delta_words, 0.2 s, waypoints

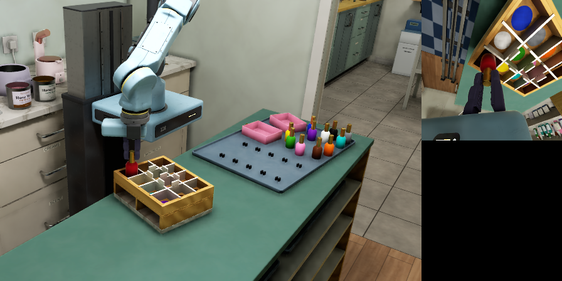R -152 516 1034, 0 100 -1, 100 0 7, 14. Base. Camera 1524, 3 41 91, 100 -7 0

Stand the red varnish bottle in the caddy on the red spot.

R down 12 tipaway 0 close 14
